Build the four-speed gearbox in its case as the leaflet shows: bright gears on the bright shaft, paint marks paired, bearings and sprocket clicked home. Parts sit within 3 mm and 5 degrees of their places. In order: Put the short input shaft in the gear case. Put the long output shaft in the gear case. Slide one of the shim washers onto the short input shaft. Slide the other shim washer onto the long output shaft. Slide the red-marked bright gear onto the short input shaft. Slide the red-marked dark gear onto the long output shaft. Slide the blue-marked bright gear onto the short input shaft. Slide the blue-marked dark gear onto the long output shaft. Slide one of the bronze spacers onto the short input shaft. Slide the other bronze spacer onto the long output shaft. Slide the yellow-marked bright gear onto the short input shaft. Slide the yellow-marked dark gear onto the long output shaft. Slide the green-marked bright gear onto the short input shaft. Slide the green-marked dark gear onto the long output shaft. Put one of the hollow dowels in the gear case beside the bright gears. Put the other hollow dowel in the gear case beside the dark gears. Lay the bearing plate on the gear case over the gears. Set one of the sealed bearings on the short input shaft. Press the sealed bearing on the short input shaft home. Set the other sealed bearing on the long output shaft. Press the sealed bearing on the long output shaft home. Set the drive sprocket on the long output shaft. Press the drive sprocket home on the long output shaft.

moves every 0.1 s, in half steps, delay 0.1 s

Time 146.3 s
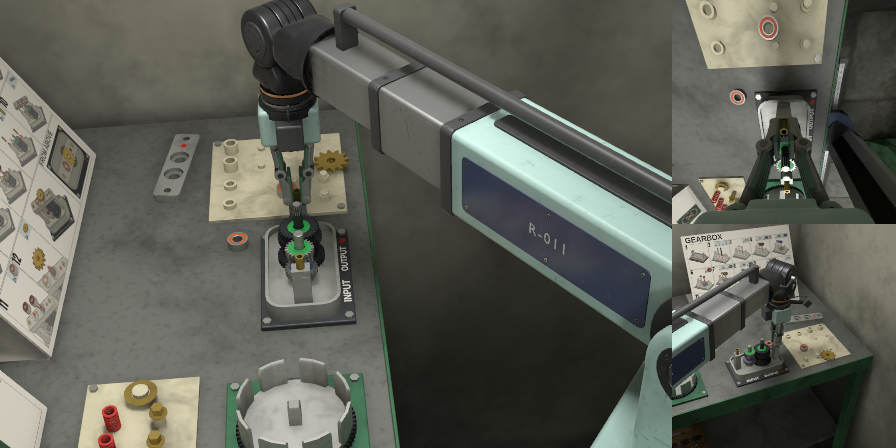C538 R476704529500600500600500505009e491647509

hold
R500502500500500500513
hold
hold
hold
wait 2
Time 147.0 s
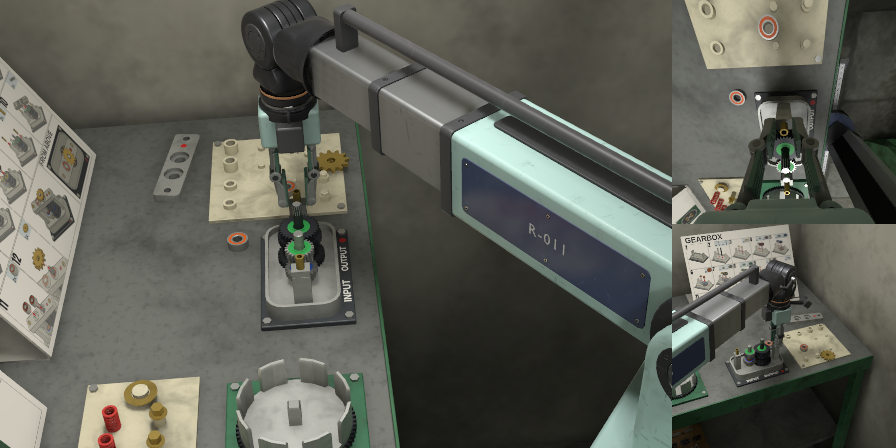C538 R476705529500600500600500505022e491647509

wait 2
R500476500
R499454501
R492446509
R479454521500502500528
R456476544500504500500
R436492566500506500500
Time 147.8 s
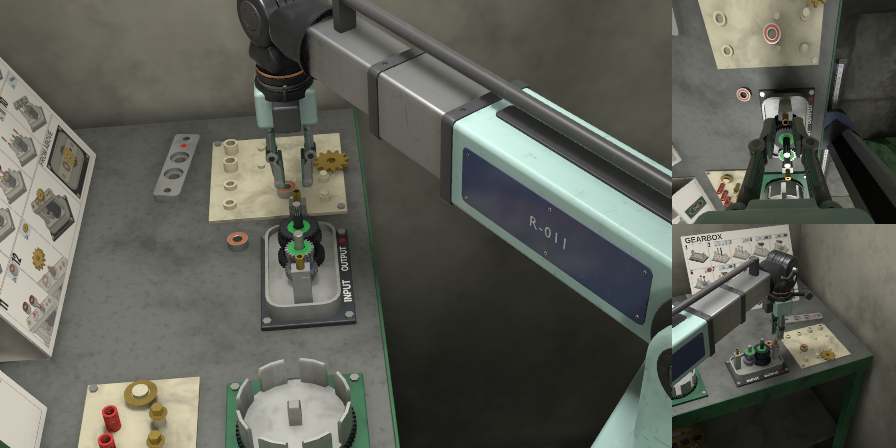C538 R475697530500600500600500505022e490640510

R421504583500508500500
R413510589500508500500
R411514592500510500500
R411516592500510500500
R411522592500510500500
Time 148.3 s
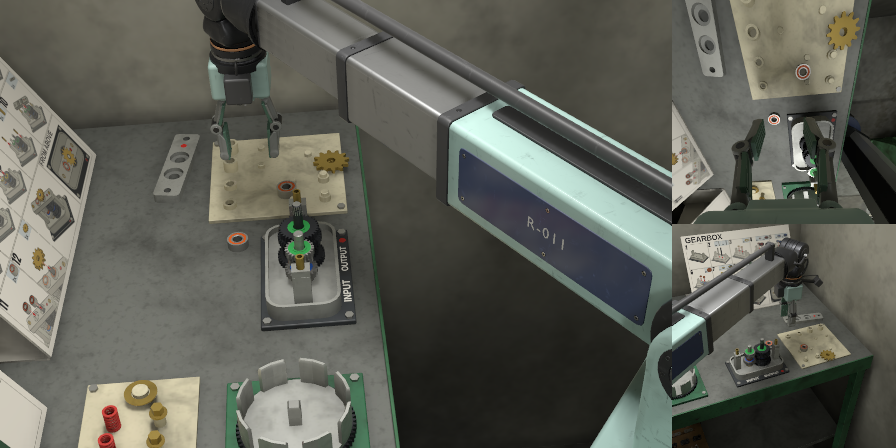C538 R459697546500600500600500500050e474640527

R411526592501508501500
R412536587501508501500
R416544586501508501500
R422558578500508500500
R432568571500508500500
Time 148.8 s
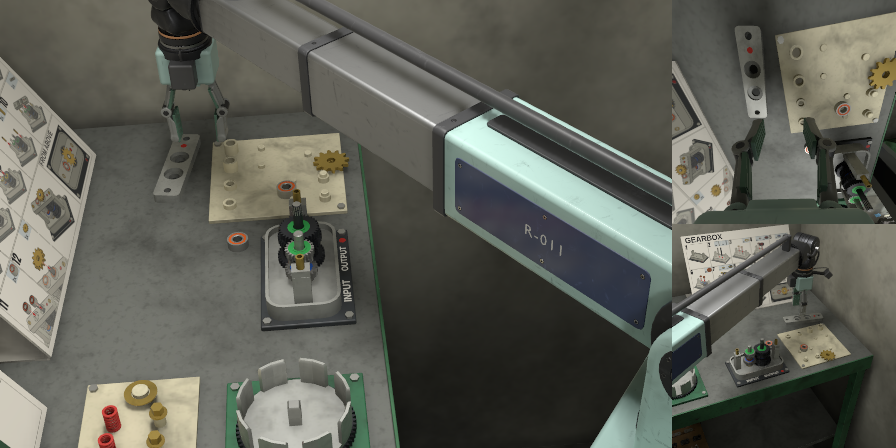C538 R440703565500600500600500493050e456646546

R451574553
R468570533
R487548515
R495526506
hold
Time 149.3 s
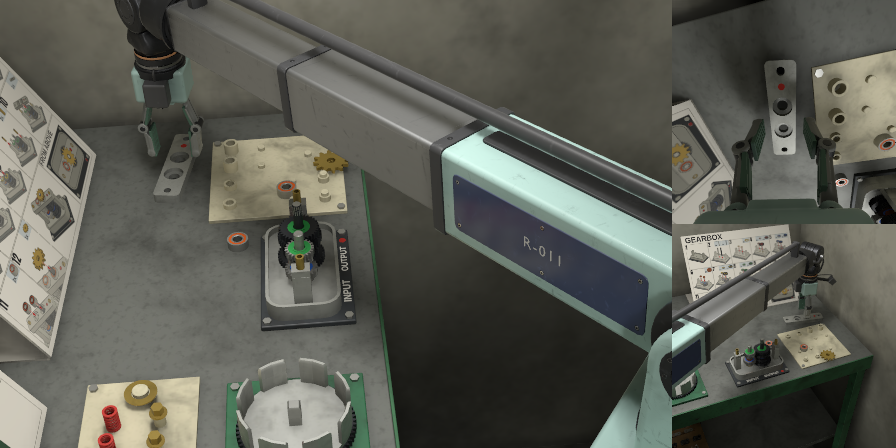C538 R430718576500600500599500490050e446658557

R500500500
hold
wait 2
R500510500
R500522500
R500530500
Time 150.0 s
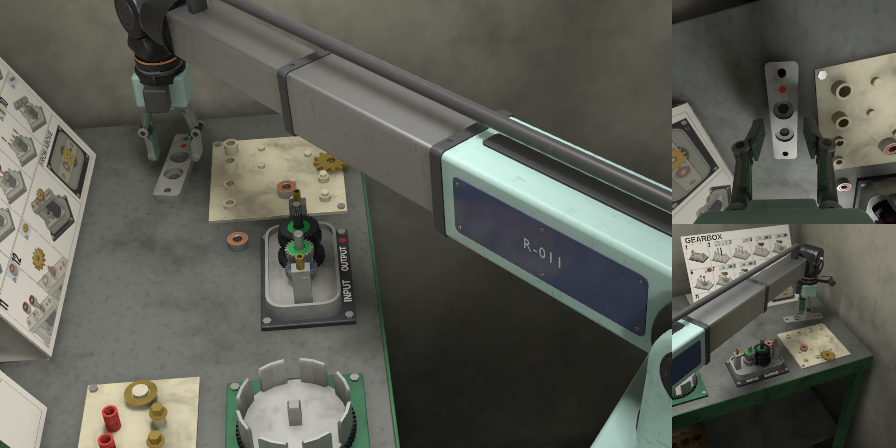C538 R430719576500600500599500490050e446659557

R500532500
hold
R501512499
hold
R500500500501500501460
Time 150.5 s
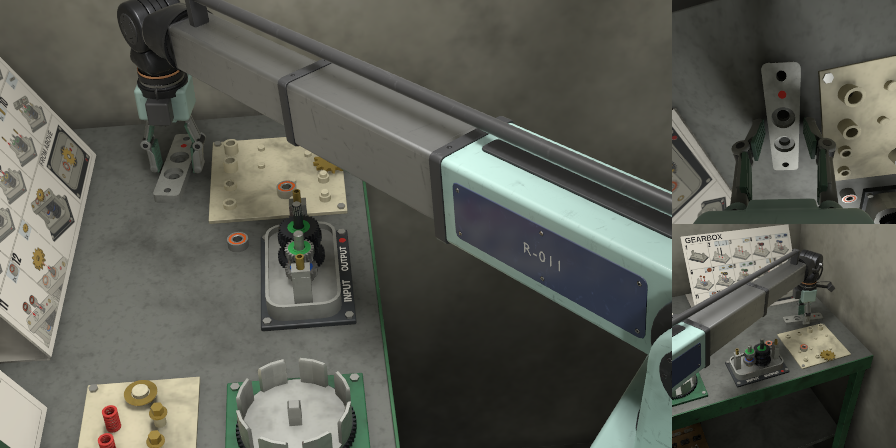C538 R430724576500600500599500490050e446664557

R500500500501500501460
R500500500500500500460
R500500500500500500460
R500500500500500500490
R500500500500500500490
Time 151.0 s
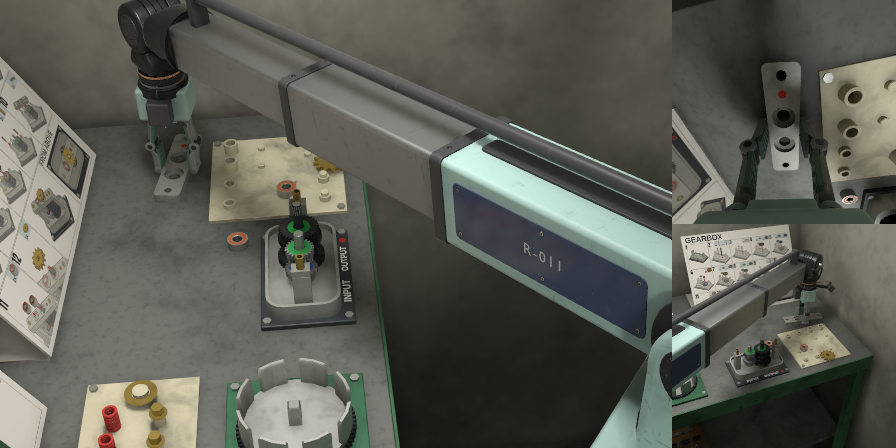C538 R430724576500600500599500490037e446664556

R500500500500500500490
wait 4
R501472499
R504440496
R513404482
R526388464500498500500
R542390444500496500500
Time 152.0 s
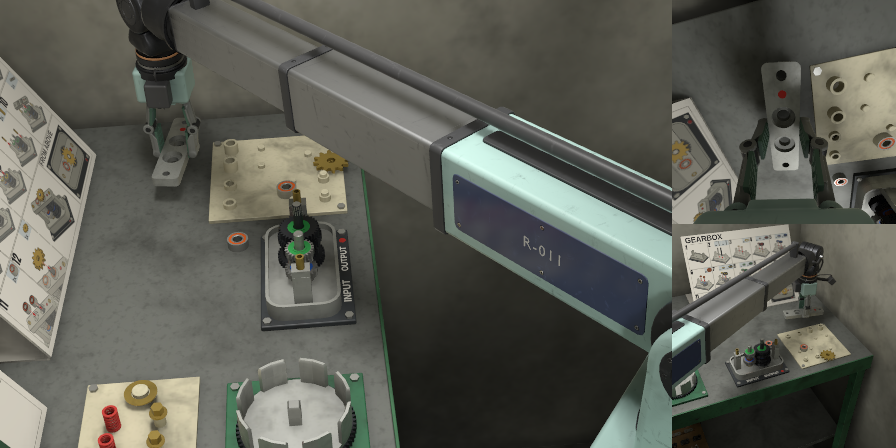C538 R431714574500600500599500490037e447657555

R556402424500494500500
R568420408500494500500
R573434399500492500500
R579450393499492499500
R580460392499492499500
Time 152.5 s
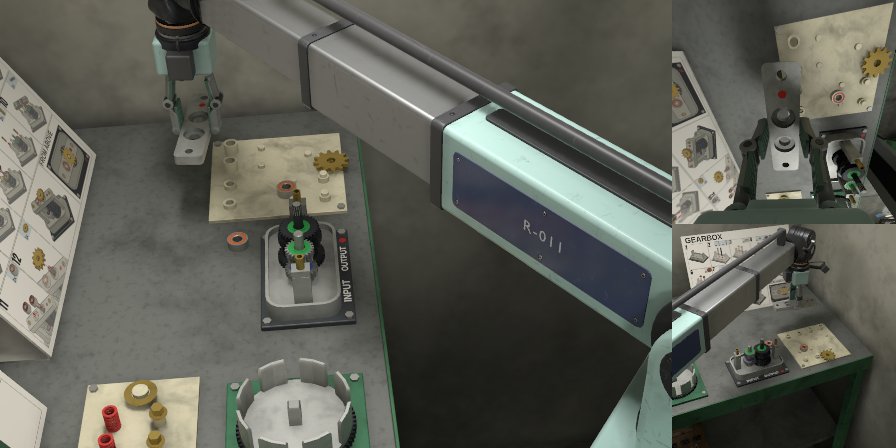C538 R444695557499600501600501494037e459640540

R583470389499492499500
R584478387500492500500
R584484387500492500500
R584490387500492500500
R582500386500492500500
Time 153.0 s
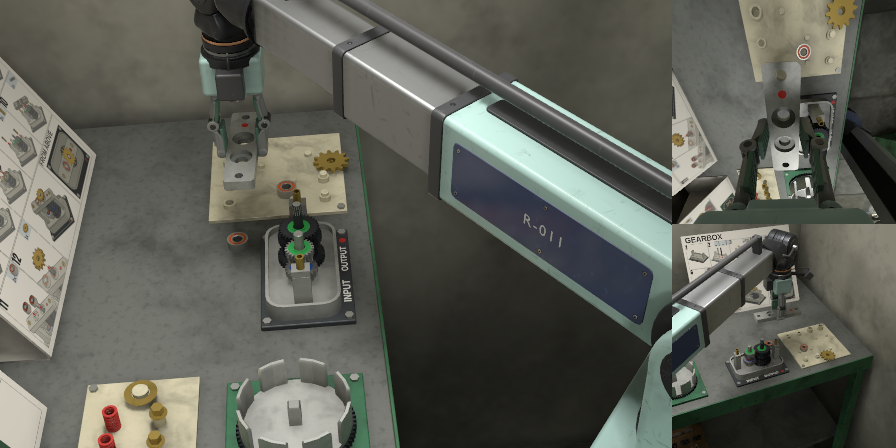C538 R462690534500600501600500500037e476634516

R581510390499492499500
R567522410499492499500
R548530433
R528524463
hold
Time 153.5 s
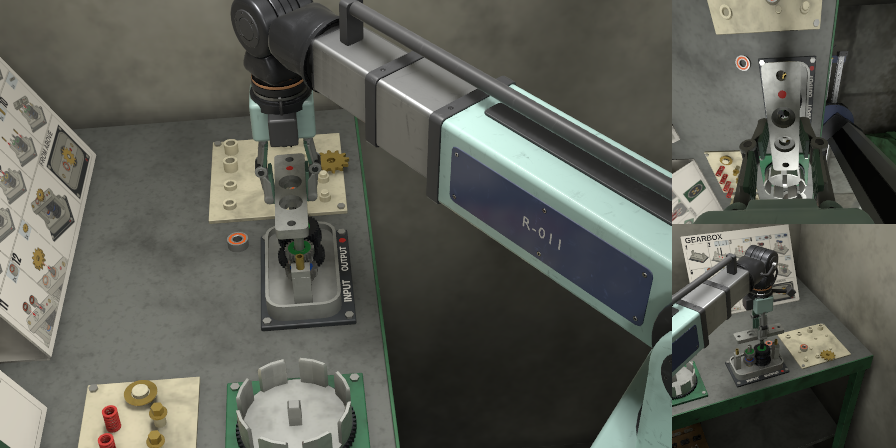C538 R476693514500600500600500505037e492637496

hold
R500500500
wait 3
R500508500
R500518500
R500522500
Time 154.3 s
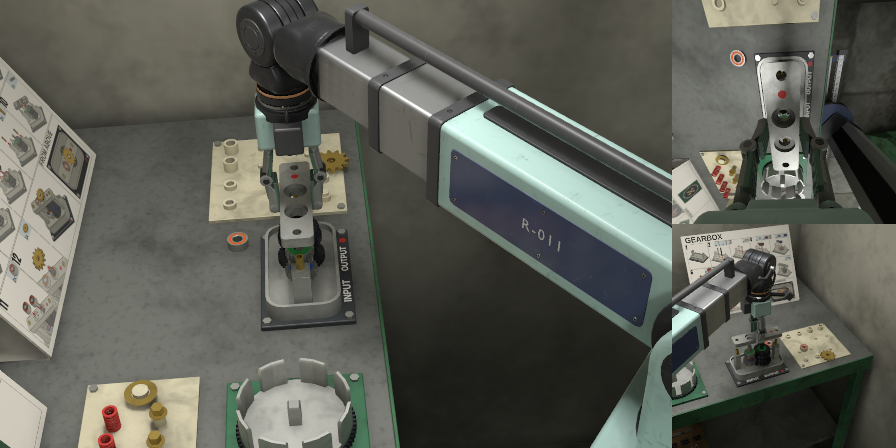C538 R477694513500600500600500505037e493638494

R500522500
R500522500
R500524500
R500524500
R500524500
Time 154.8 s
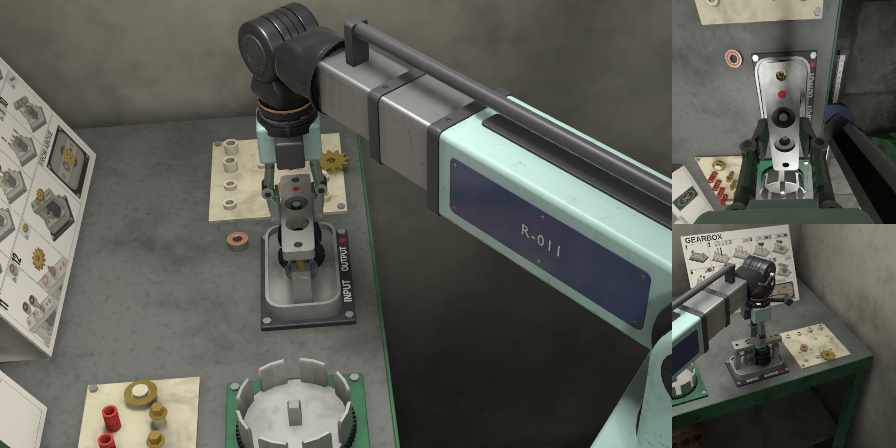C538 R477700513500600500600500505037e493642494

R500522500
R500520500
R500514500
hold
hold
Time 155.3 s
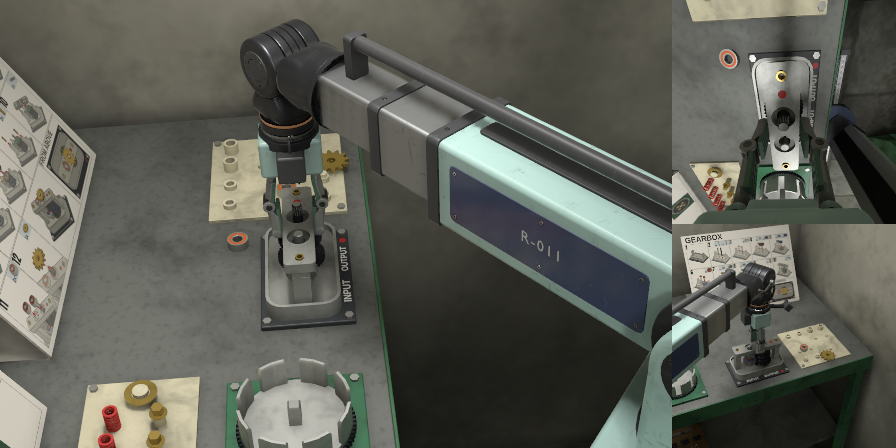C538 R477704513500600500600500505037e493646494

hold
hold
R500502500500500500510
R500502500500500500508
hold
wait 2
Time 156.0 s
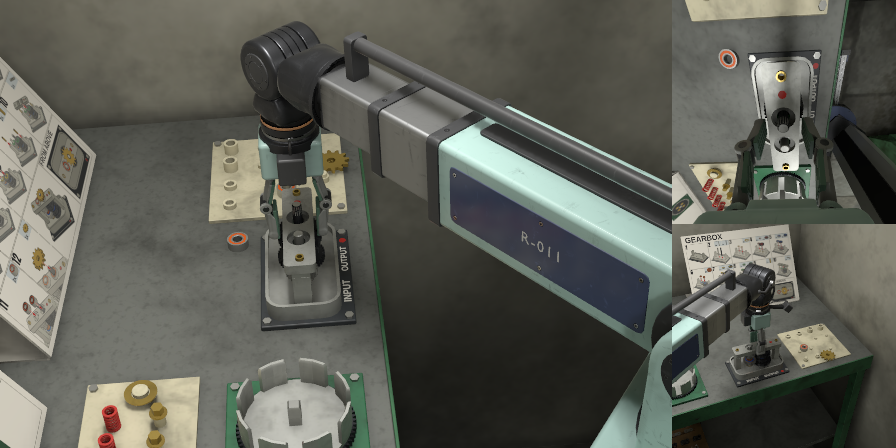C538 R477705513500600500600500505045e493647494

hold
R497474500
R495450503500504500500
R482438514500524500500
R470442527500546500500
R457460539500566500500
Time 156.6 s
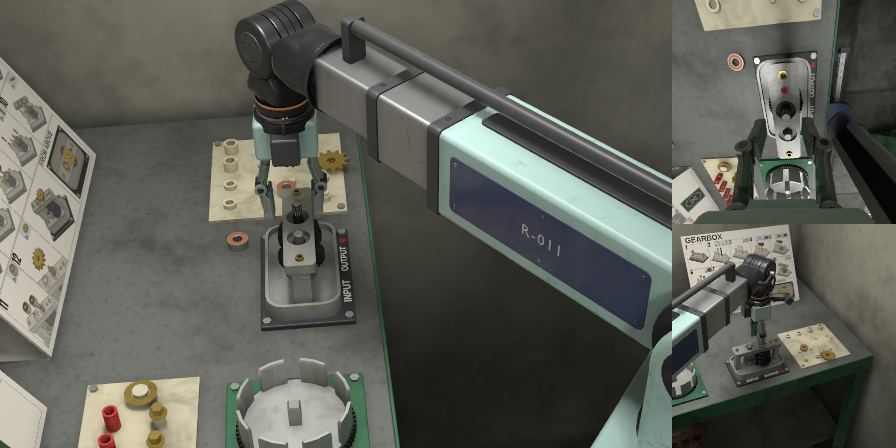C538 R475697514500600500600500498045e492641494

R449478546500578500495
R443498549500584500500
R442516550500586500500
R442538550500588500500
R443560549500588500500
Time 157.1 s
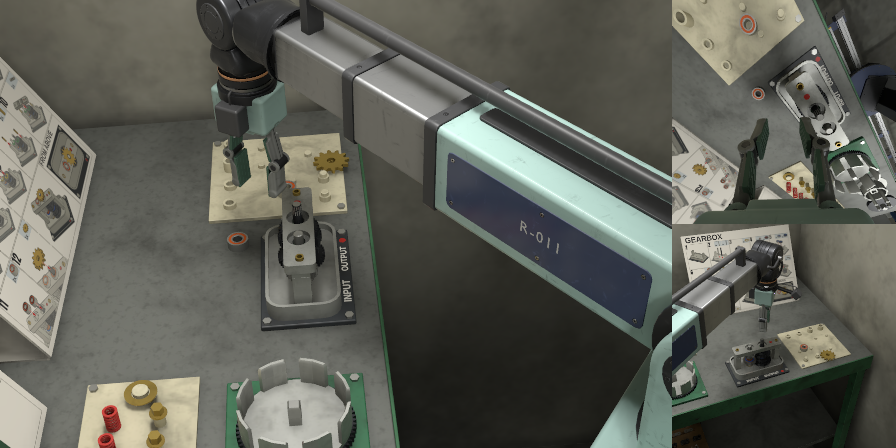C538 R464695524500600500583500444040e482638504

R452584543500578500500
R461602535501566501500
R474602523501546501500
R484588512501528501500
R493558505
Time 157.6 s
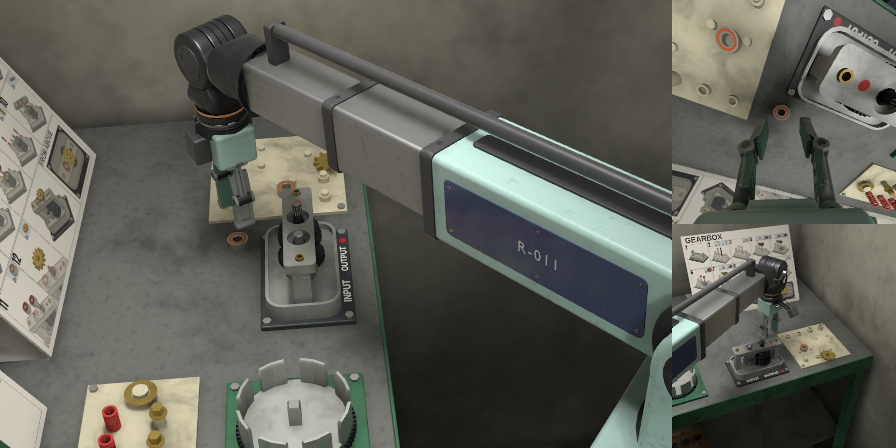C538 R456713532500600500546500411040e472653512

hold
hold
hold
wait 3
R500516500
R500530500
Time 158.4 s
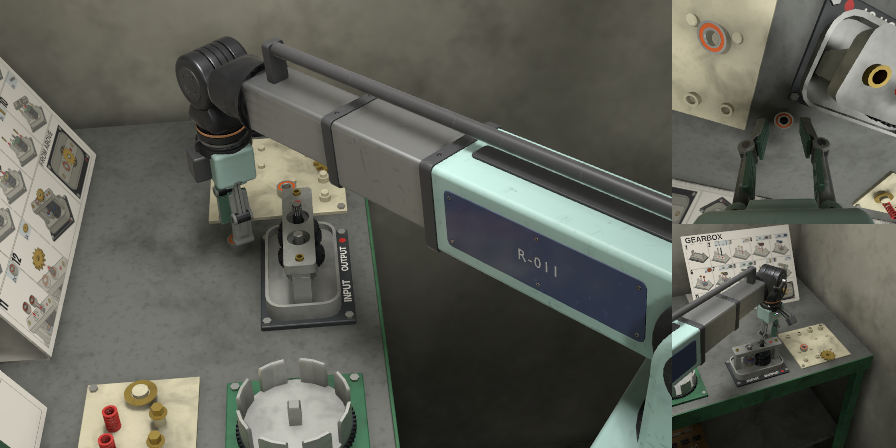C538 R455719532500600501543501410040e472659513

R500530500499500499500
hold
hold
hold
R500500500500500500460
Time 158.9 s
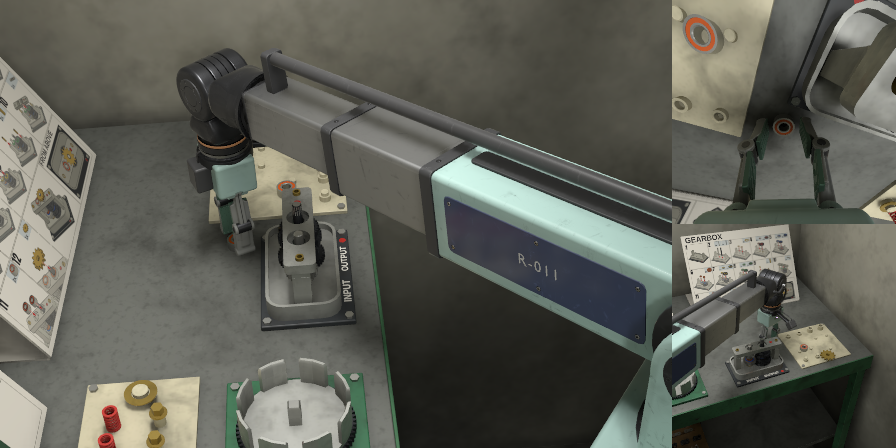C538 R455723532500600500543500410040e471663513

hold
hold
hold
hold
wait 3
R500474500
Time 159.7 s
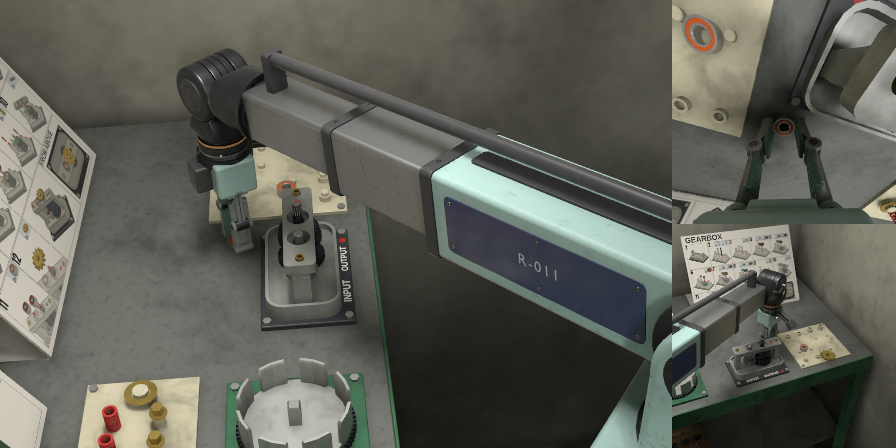C538 R455723532500600500543500410027e471663513

R501446499500498500500
R507414493500488500500
R515394484500474500500
R528390469500454500500
R541396454500436500500
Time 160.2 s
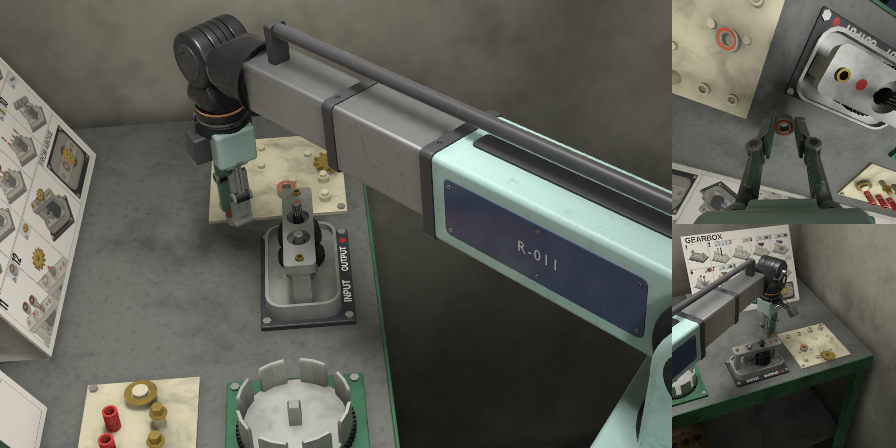C538 R456708530500600500551500414027e472652512

R550416443500424500500
R554436439500416500500
R556458437500414500500
R557472436500414500500
R557490436499414499500
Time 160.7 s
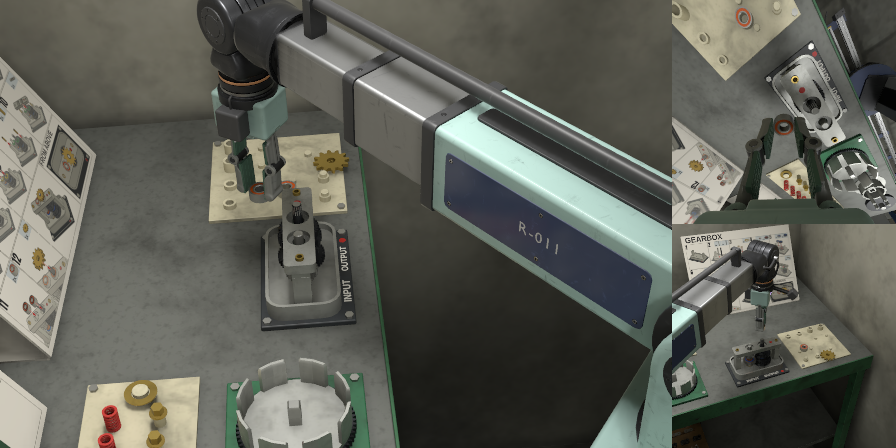C538 R467693518500600501589500455027e482637501

R554502439499418499500
R544518451500434500500
R532528464500454500500
R517526481
hold
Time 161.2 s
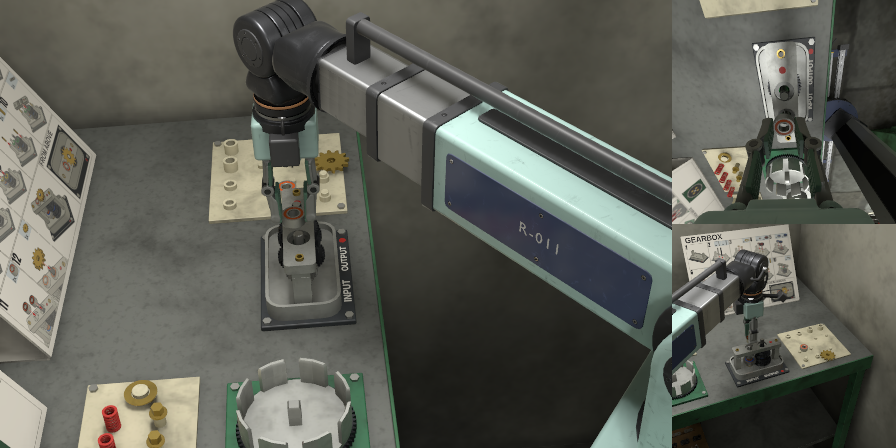C538 R476694508500600500600500501027e493638489

hold
hold
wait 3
R500508500
R500516500
R500520500
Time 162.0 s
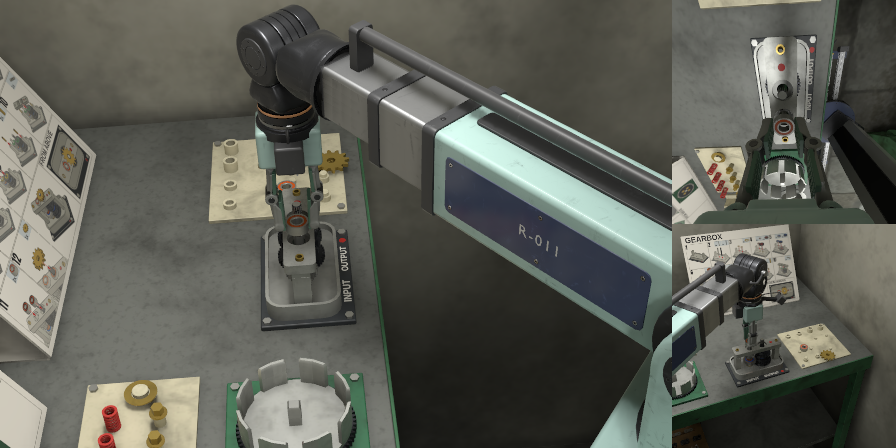C538 R477697507500600500600500505027e494640488

R500520500
R500520500
R500518500
R500512500
hold
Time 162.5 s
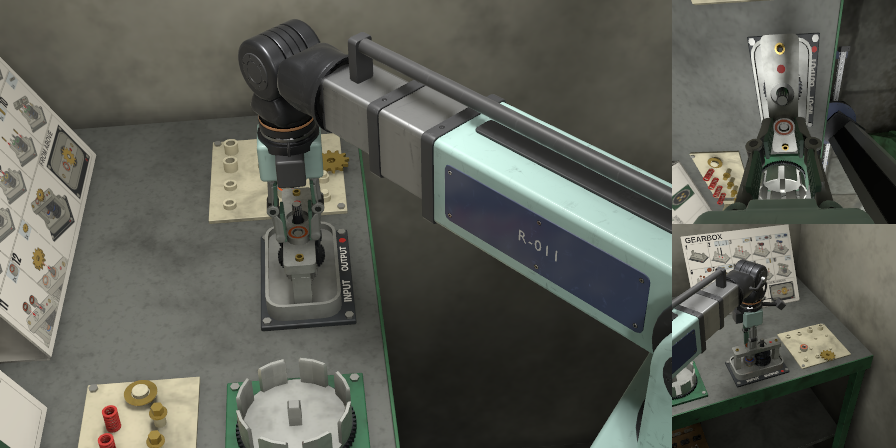C538 R477701507500600500600500505027e494644488

hold
R500502500500498500510
R500502500500498500509
hold
hold
hold
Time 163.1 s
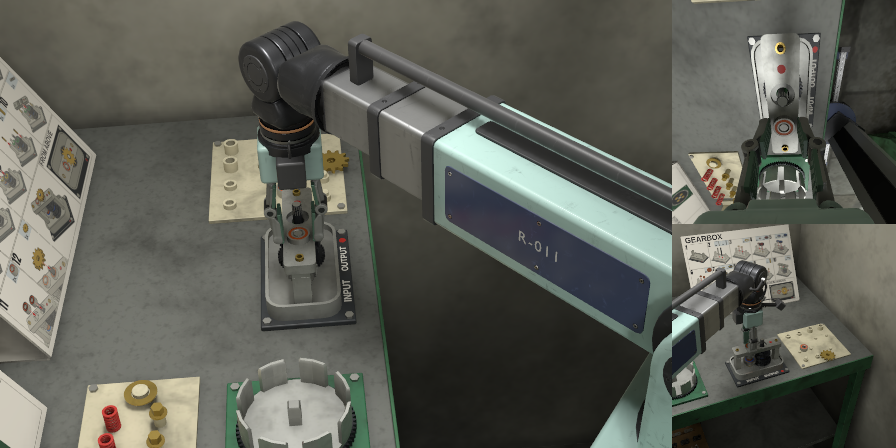C538 R477702507500600500600500506036e494644488

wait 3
R500490500
R500484500
R500484500
hold
hold
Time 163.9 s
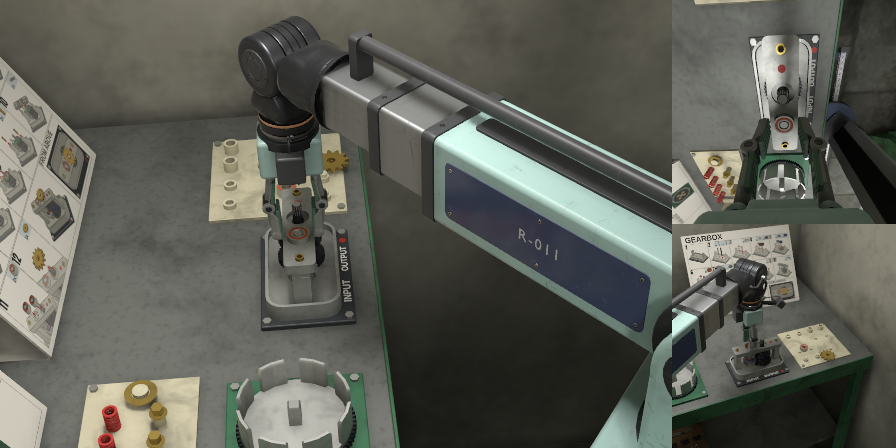C538 R477700507500600500600500506036e494642488

hold
R501500499500500500481
hold
hold
hold
hold
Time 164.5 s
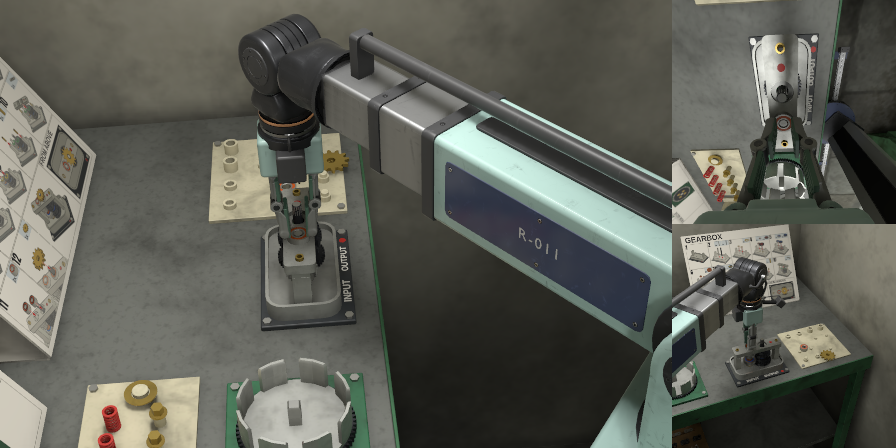C538 R477699507500600500600500506017e494642488

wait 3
R499508501
R499516501
R499522501
R500524500
R500526500
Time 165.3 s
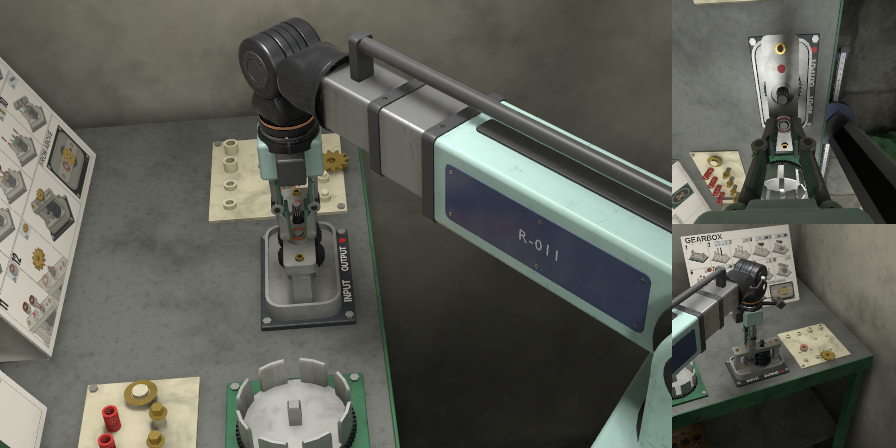C538 R477700507500600500600500506017e494643488

R500530500
hold
hold
R500512500
R500496500
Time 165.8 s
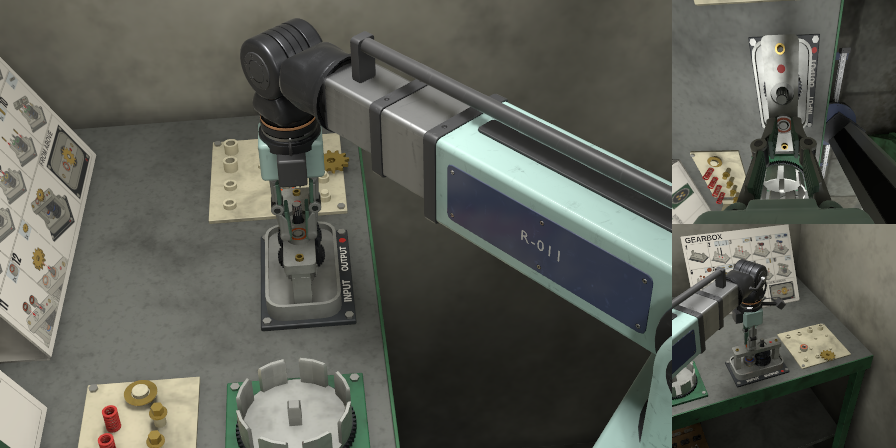C538 R477700507499600501600501506018e494643488

R500492500
R500492500499500499519
hold
hold
hold
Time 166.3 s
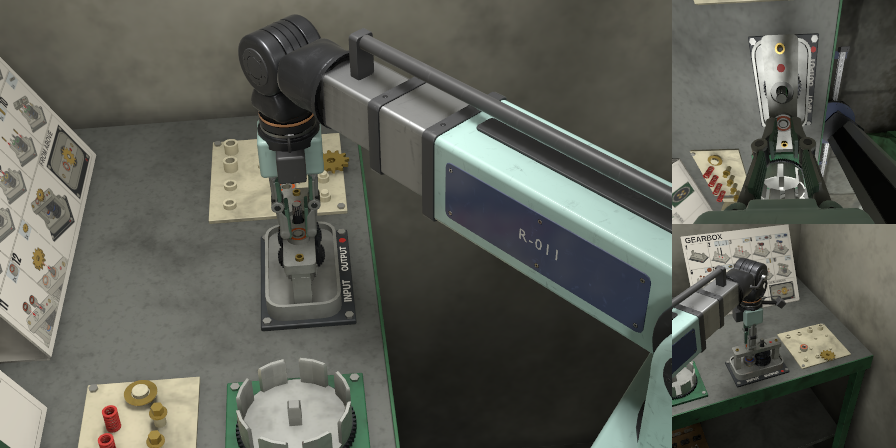C538 R478699507500600500600500506017e494642488

R500500500
hold
R500502500
R500508500
R500514500
R500514500
